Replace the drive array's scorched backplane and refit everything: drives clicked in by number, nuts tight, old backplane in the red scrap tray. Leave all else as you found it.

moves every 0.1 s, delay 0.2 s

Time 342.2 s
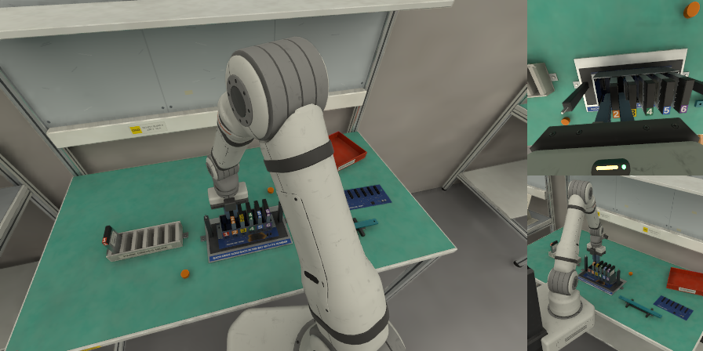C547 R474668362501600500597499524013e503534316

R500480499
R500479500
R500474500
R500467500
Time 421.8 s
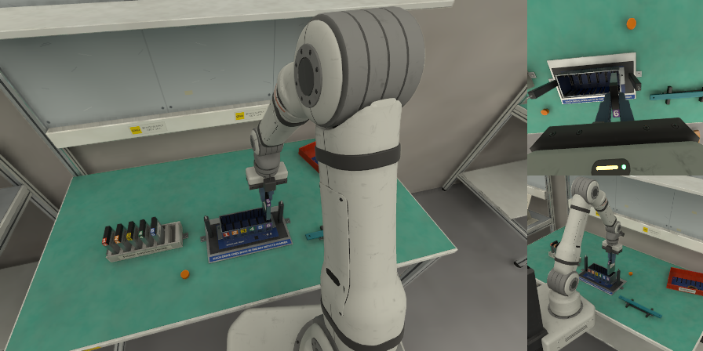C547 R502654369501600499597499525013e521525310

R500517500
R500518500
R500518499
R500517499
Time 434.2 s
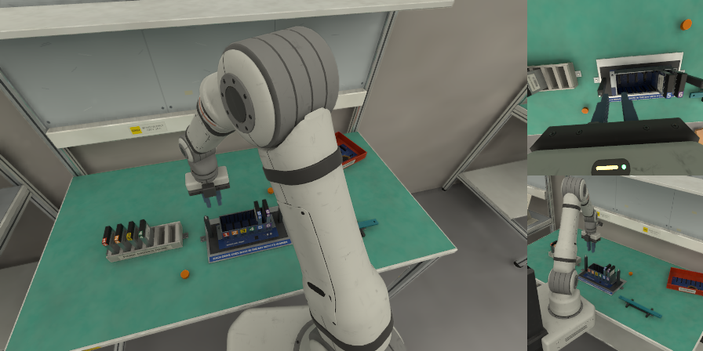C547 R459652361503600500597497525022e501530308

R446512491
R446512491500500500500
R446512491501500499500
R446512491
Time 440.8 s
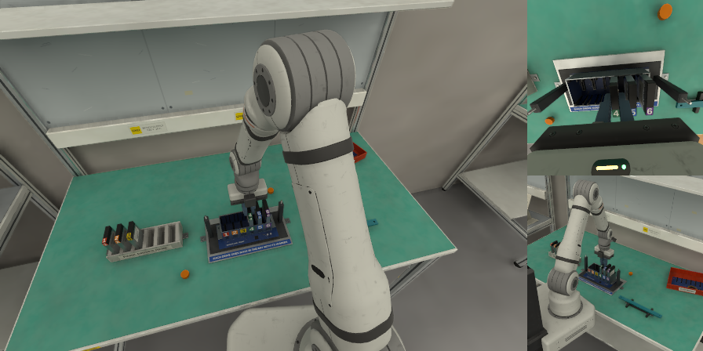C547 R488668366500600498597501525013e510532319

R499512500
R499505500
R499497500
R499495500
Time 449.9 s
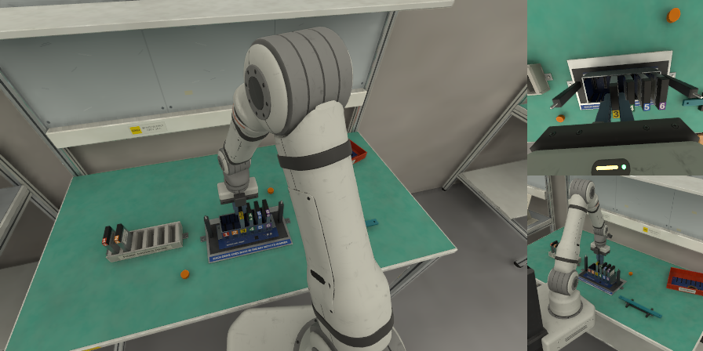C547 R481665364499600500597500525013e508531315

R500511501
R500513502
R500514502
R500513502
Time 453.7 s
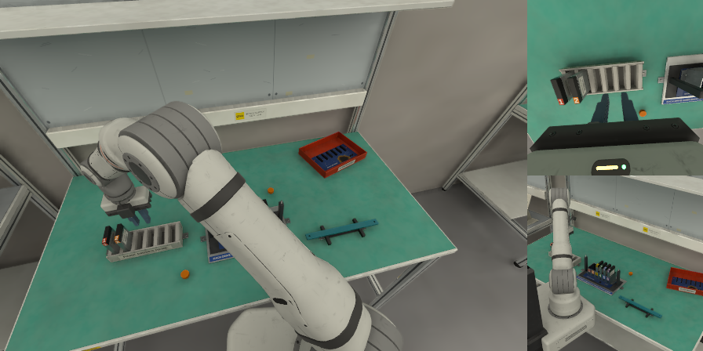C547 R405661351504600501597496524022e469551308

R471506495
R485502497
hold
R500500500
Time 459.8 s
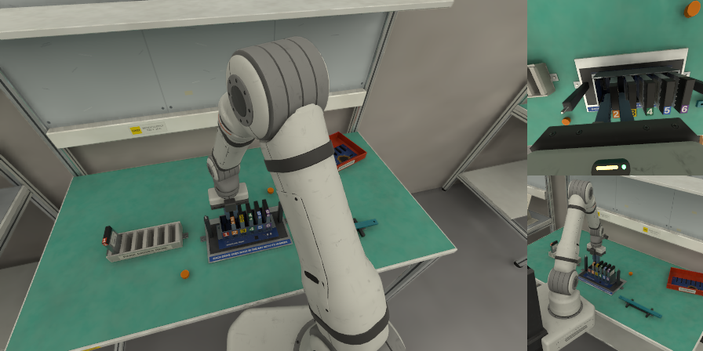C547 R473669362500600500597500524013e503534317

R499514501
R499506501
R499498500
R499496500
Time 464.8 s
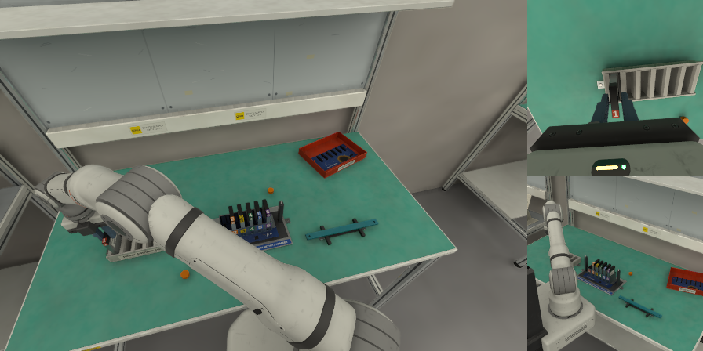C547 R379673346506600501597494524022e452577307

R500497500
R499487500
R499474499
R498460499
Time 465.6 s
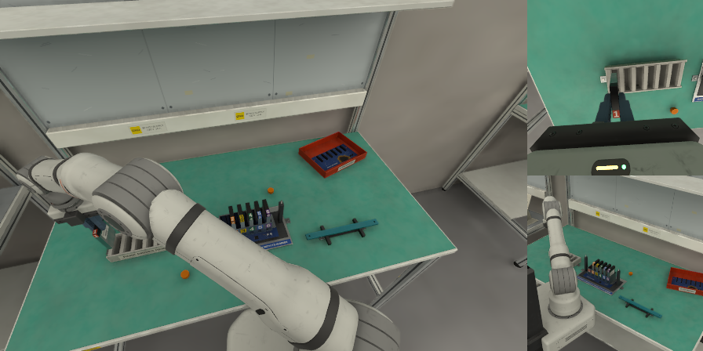C547 R378657346506600501597494524013e454570306

R541473506500501501500
R550485508
R553493509
R554497509500500500500
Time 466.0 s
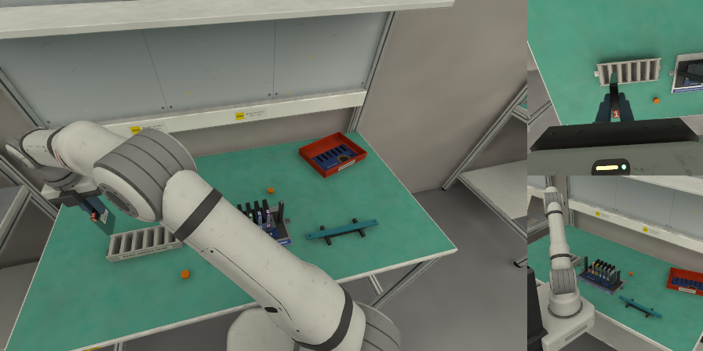C547 R389640348505600501597495524013e464554304

R554497509
R554496508499500501500
R553496508
R553497509
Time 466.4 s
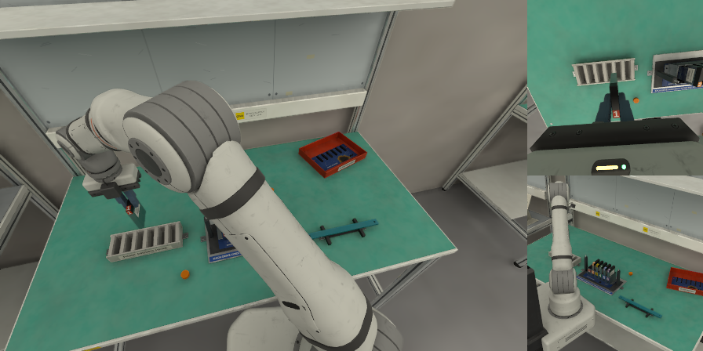C547 R412637351504600501597496524013e480539303

R553497509500500500500
R553497509500500501500
R553497509
R553500509500500500500
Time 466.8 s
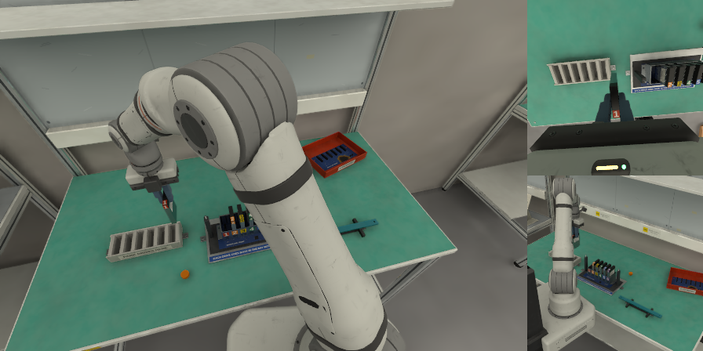C547 R435636355502600500597498524013e494530302

R551506508500500500500
R543520507
R531533505500500500500
R516536503
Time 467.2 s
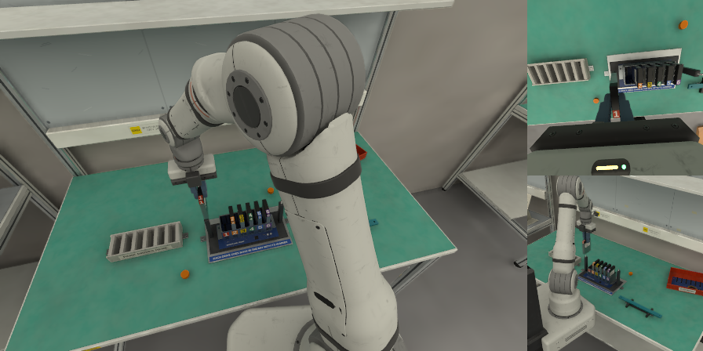C547 R458637359501600500597499524013e506524300

R506529501
R501516500500500500500
hold
hold
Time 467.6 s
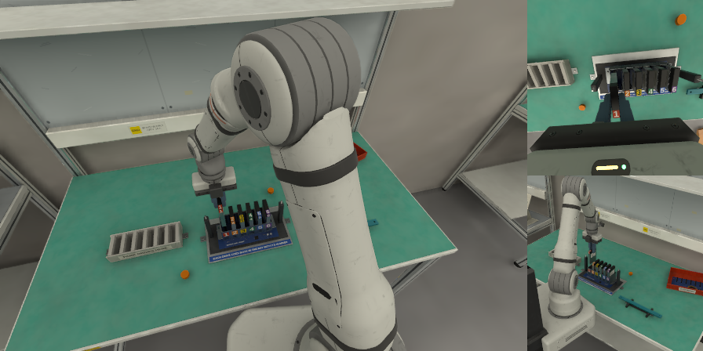C547 R467651360501600500597499524013e506527306

hold
R500504501
R500510501499500500500
R500514501
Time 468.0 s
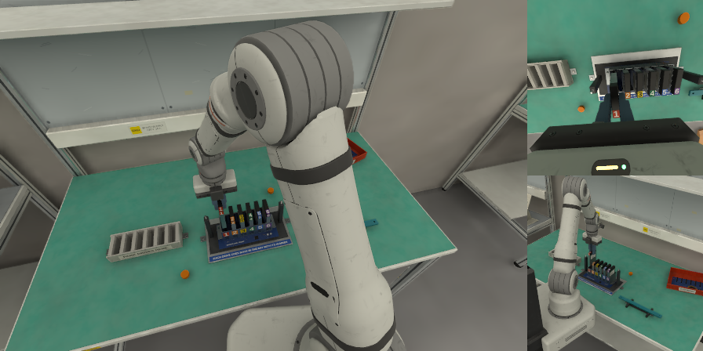C547 R467653360501600500597499524013e505528307

R500516501
R500518500
R500518500
R500518500
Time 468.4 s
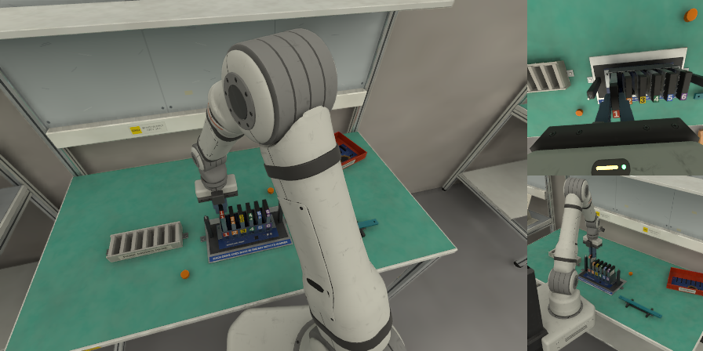C547 R467659361501600499597499524013e503530310

R500517500
R500515500
R500512500
R500510500
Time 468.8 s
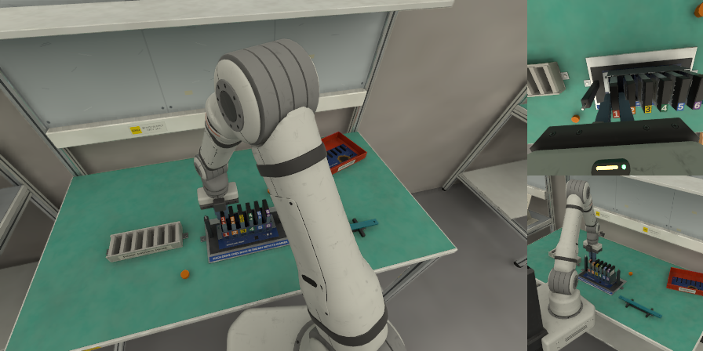C547 R467667360501600499597499524013e500534314

R499513501
R499514501
R500513501
R500505501
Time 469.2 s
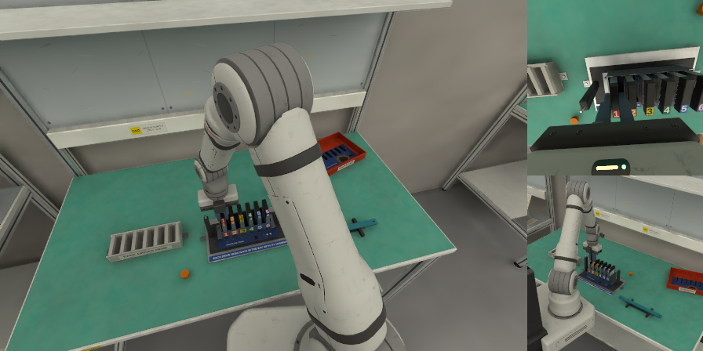C547 R466669361501600499597499524013e498535317

R500497501
R500496501
hold
hold
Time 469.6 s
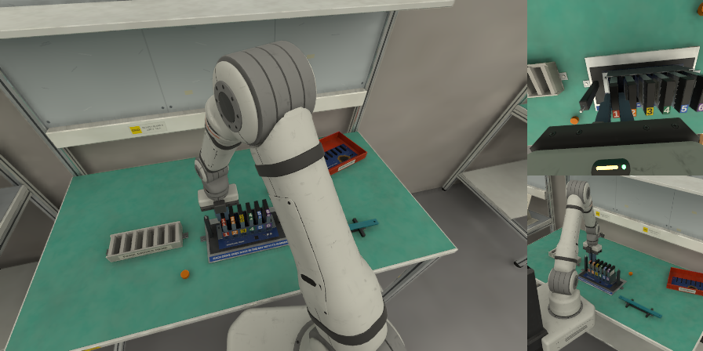C547 R467668360501600499597499524013e500534315

R500496501500500500510
R500496501500500500506
hold
hold
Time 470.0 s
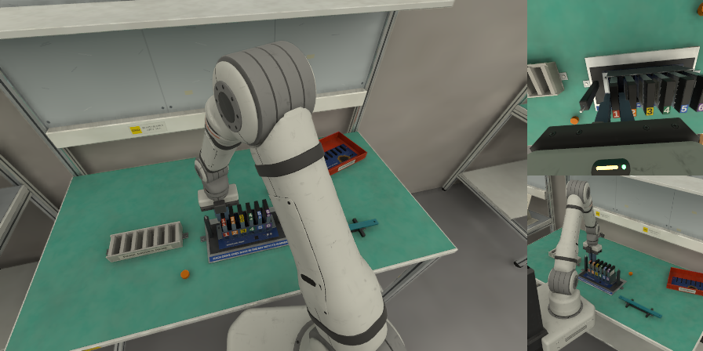C547 R467668360501600499597500524022e500534315

R500493500
R500481500
R505468500500498500500
R513457500500494500500
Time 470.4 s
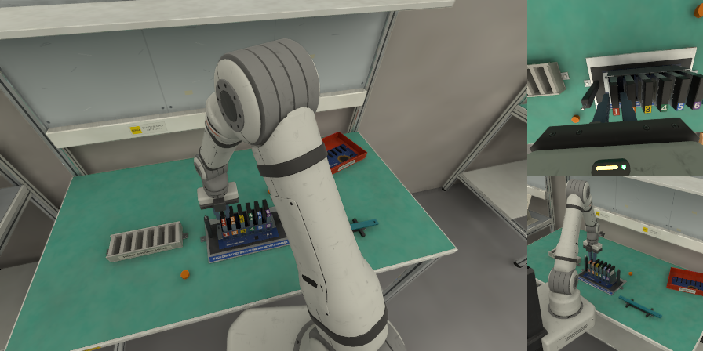C547 R467665360501600499597499524019e500534314

R526460500500489500514
R541474500500482500500
R552489501499477500500
R555497501499476500500
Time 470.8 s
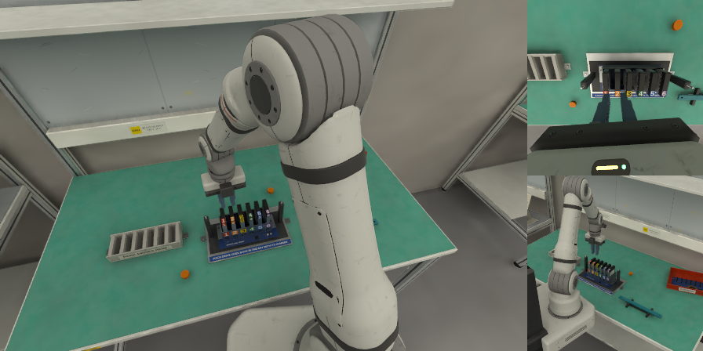C547 R475649361501600500593500536021e509526306

R556499501500476500500
R556500501501475500500
R556501501500475500500
R556501501500475500500
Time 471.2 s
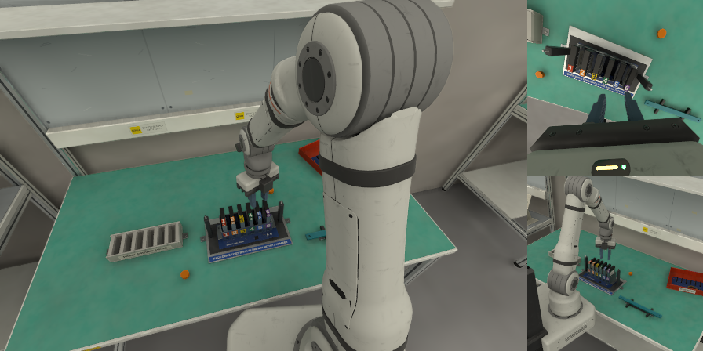C547 R499647361500600499574501567033e520522301

R556501502500475499500
R557500501500475499500
R557500501500475500500
R556500501501476500500
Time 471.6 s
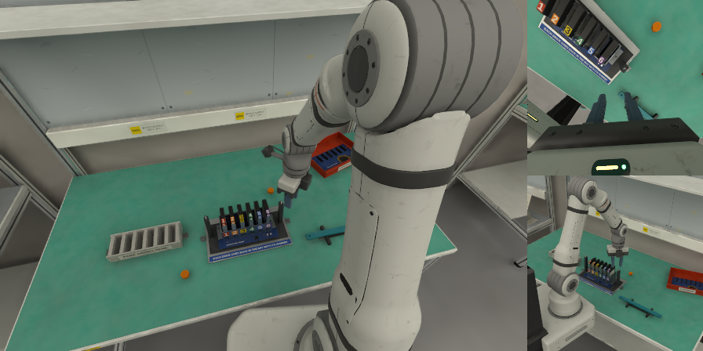C547 R523647361500600499544501590033e530520299

R556501502501476499500
R557501502500475499500
R555505502500476499500
R552514501500477500500
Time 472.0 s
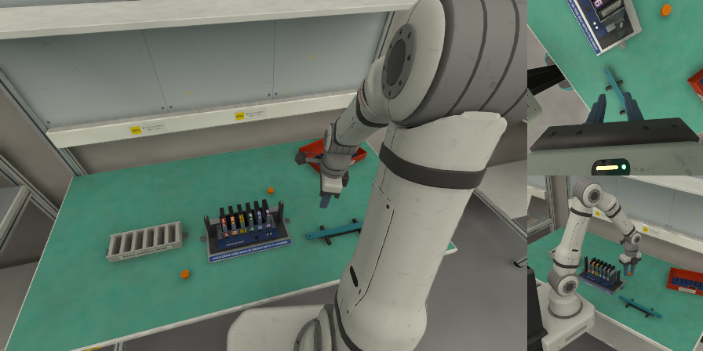C547 R548647362500600499509501600033e538520299

R542528501500481500500
R527543502500488499500
R513553501
R504556501501498499500
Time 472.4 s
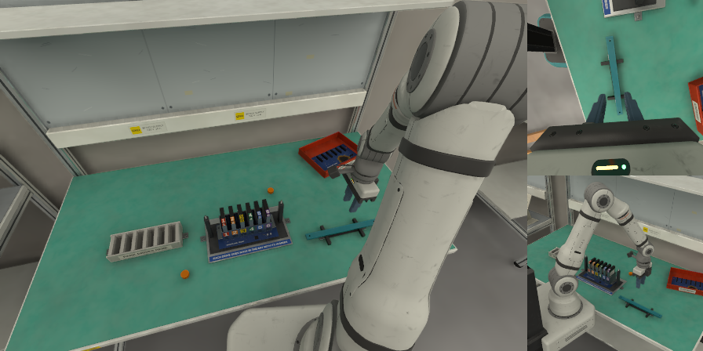C547 R567656362499600499479501598033e548523305

R500550500
R500539500
R500524500
R500510500
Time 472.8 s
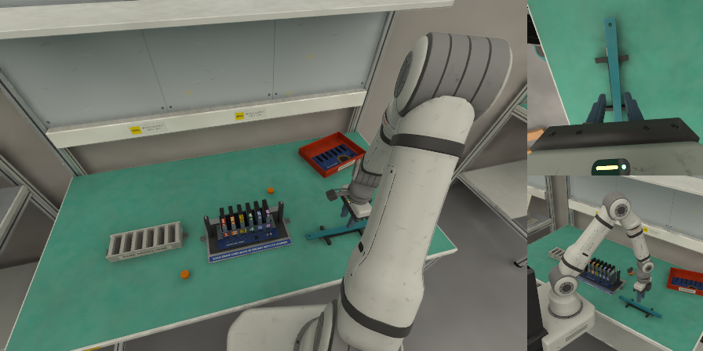C547 R569678362500600499476501597033e555534322

R500502500
hold
hold
R500510500499501500500
R500519500
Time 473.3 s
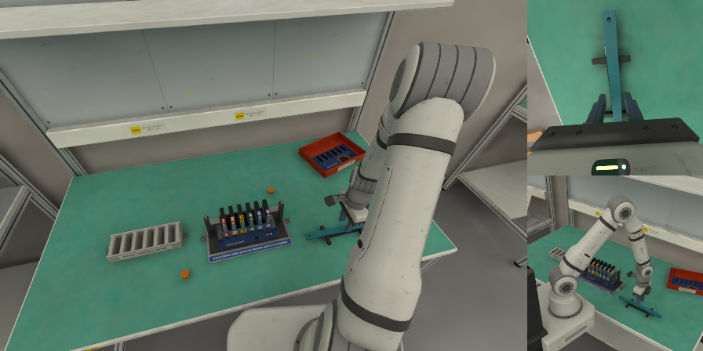C547 R569683362500600500476500597033e557538327

R500519501499501500500
R500512501
R499505499
R500501500
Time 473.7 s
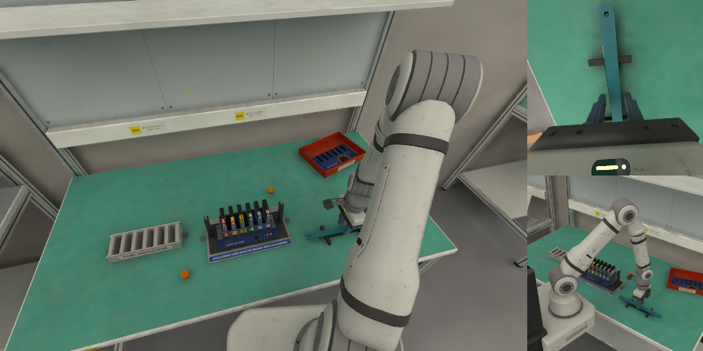C547 R569689362500600498477502597033e558543331

hold
R500500500500500500467
hold
hold
hold
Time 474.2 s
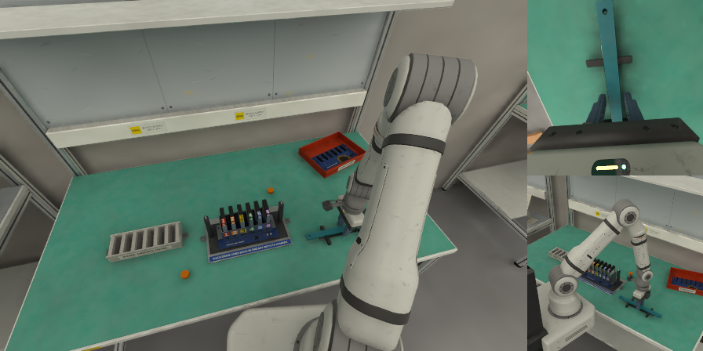C547 R569690362500600498477502597033e559544333

hold
hold
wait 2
R500487500
R500473500
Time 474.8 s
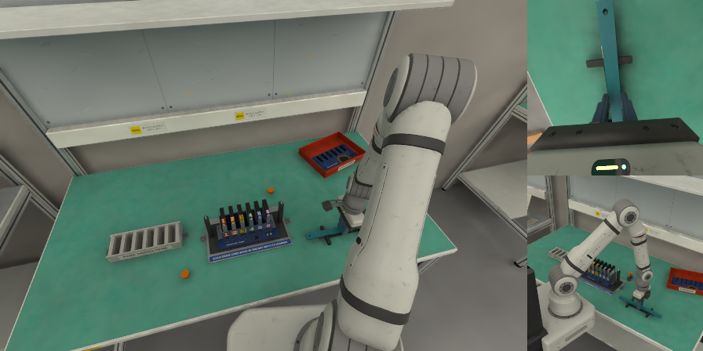C547 R569690362500600498477502597020e559544333

R499458499
R497449499
R489447500
R478452501
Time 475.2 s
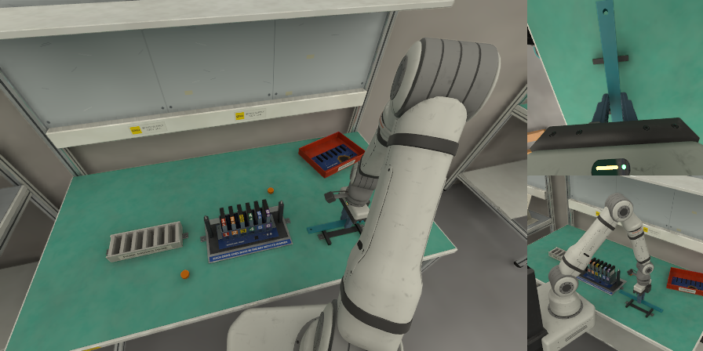C547 R569677362500600499477501597020e556536325

R463467501
R451482501
R446493502
R444497502
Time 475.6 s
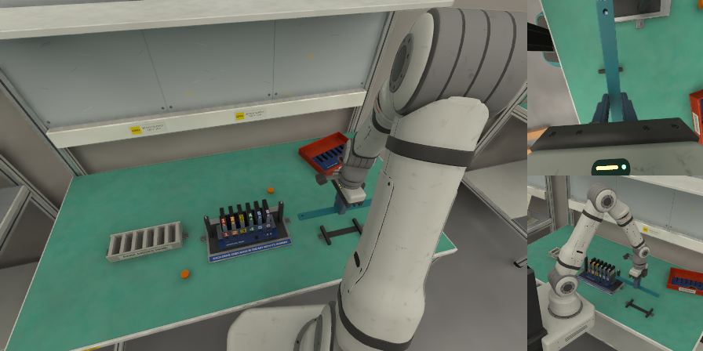C547 R557659363501600498477502597020e546525311

R444499501
R444499501
R443499502
R443500502
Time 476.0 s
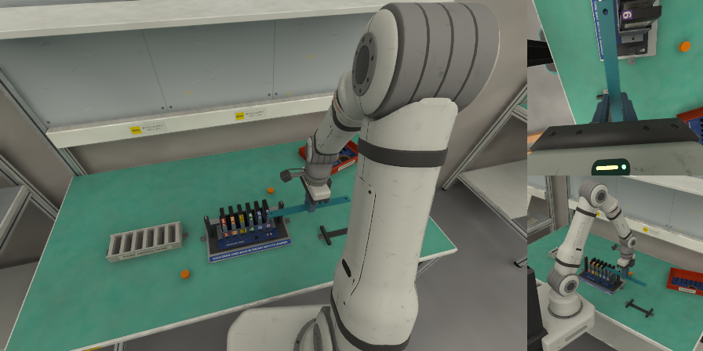C547 R533658363501600498477502597020e535524309

R443500501500499501500
R444499501
R444499502
R445500502
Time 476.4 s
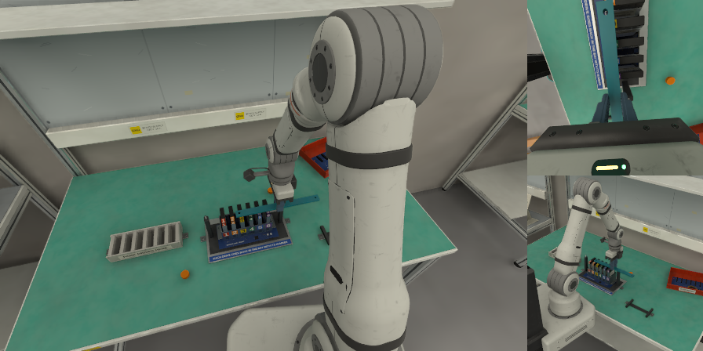C547 R508657364501600498476502597020e524524309

R454500501
R466500501
R482500501
hold
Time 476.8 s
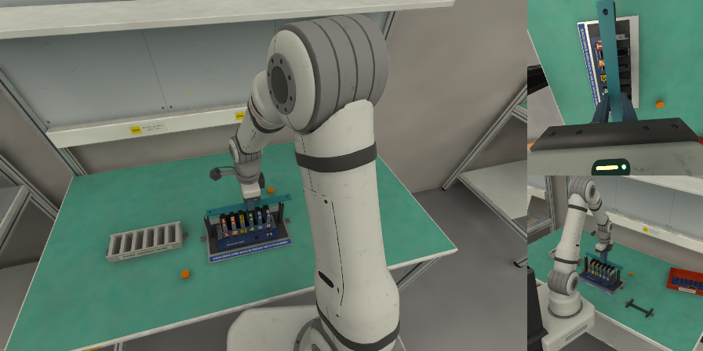C547 R487657364501600499476502597020e514527310

hold
hold
R501504499501500500500
R501508499
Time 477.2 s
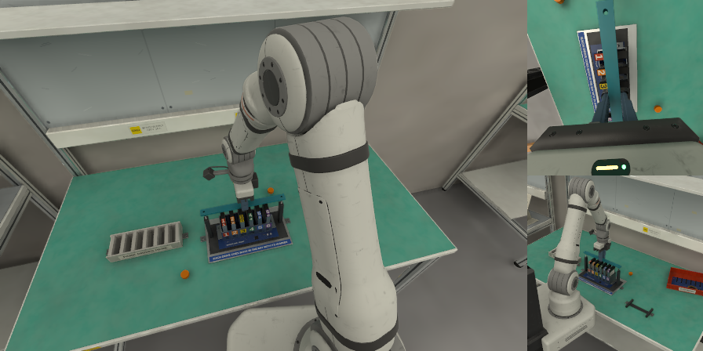C547 R484657365500600498476501597020e512528311

R501506499501500500500
hold
hold
hold
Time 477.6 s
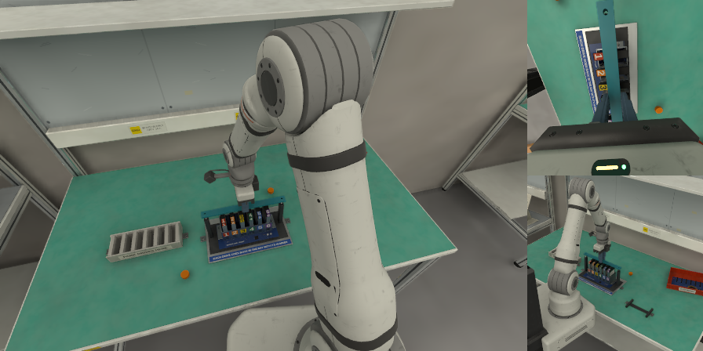C547 R485659364500600500476500597020e512528311

R500504500
R500509500
R500511500
R500510500
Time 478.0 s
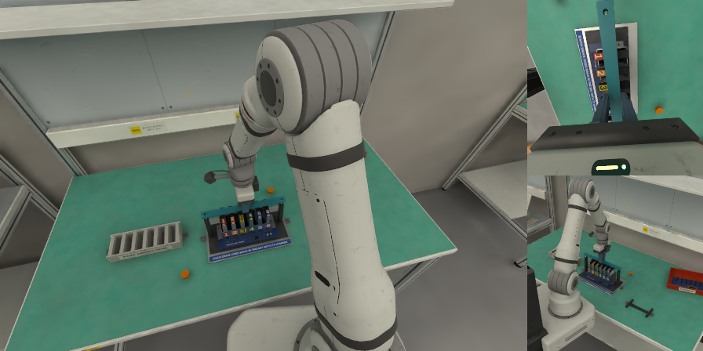C547 R485660364500600500476500597020e511528312

hold
hold
hold
R500501500500500500513
hold
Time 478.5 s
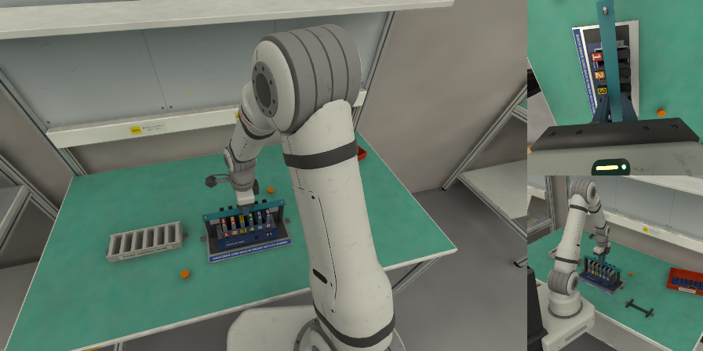C547 R485664364500600500476500597020e510530314

hold
hold
R501494498
R500483498
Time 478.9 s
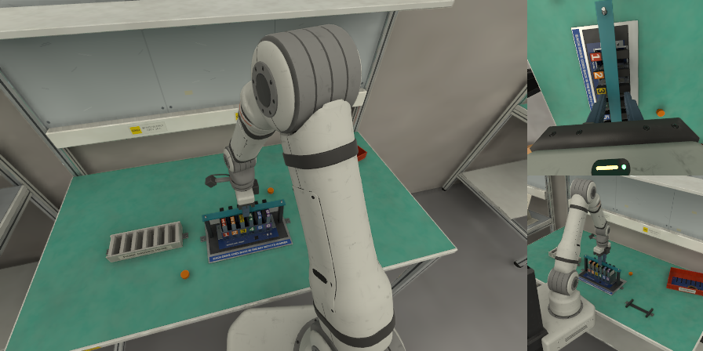C547 R485664365500600500476500597033e510530314

R495472495500497500500
R486464487500492500500
R476471478500486500500
R468489470500481500500
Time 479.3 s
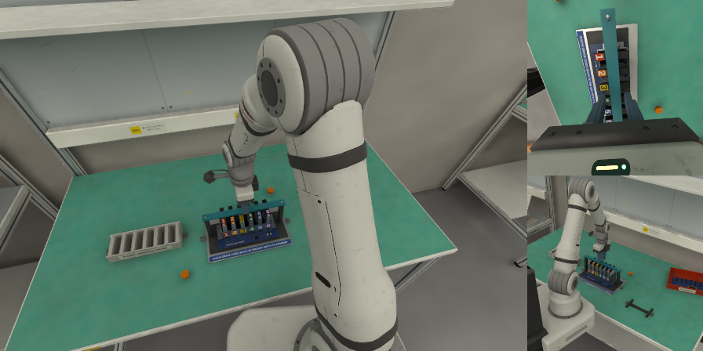C547 R484657364500600500475500597033e512527310

R463504466499478500500
R461510465499478500500
R461511464500478500500
R461512464500478500500
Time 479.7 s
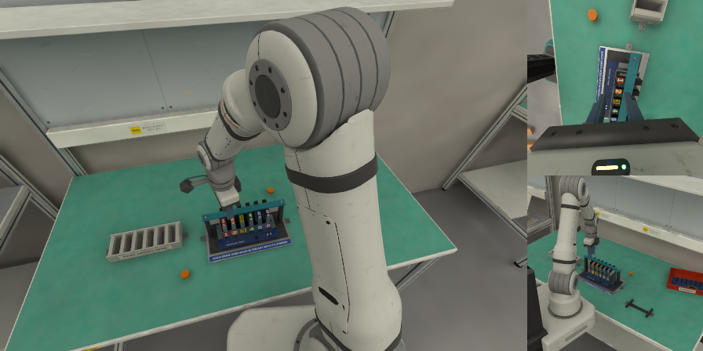C547 R471651352500600500450500587033e509524300

R462513465500478500500
R462513466499478501500
R464518467499479501500
R468527471500482500500
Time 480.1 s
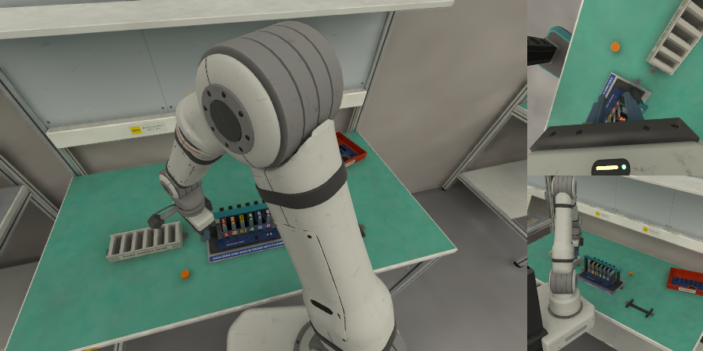C547 R454656336501600500425501566033e499526297

R476538479500486500500
R486547489499492501500
R495545496499497501500
R499536499
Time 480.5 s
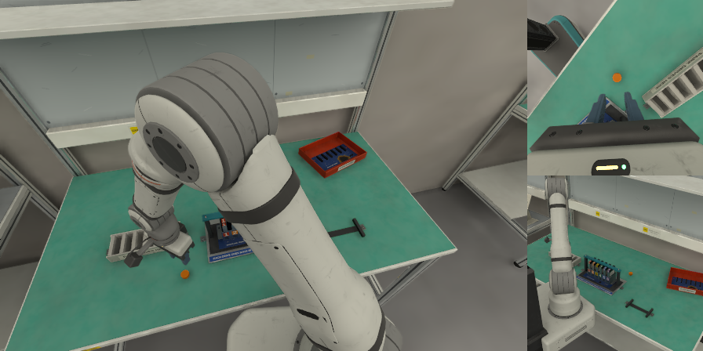C547 R441667324501600500410501543033e486532296

R500523499
R500510500
hold
hold
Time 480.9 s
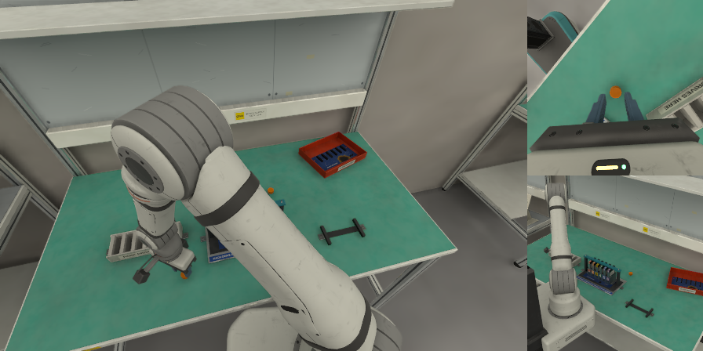C547 R439683323501600499408501540033e476541301

hold
R500507501501500500500
R500514501
R500517501
